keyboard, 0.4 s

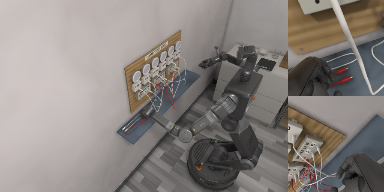R 465 1026 1484, -78 15 -61, -44 55 70, 9, tips 18 30 107, 18 64 108, 7 44 74, -10 40 66, -22 39 60. L -18 1218 1079, 37 89 25, 77 -15 -62, 9, tips 18 -30 106, 17 -65 108, 6 -43 74, -10 -40 66, -21 -39 60. Base. Camera 2149, -3 68 73, 100 5 0

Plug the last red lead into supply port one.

R> d42 f59 s35 i6 q8 j11 x1
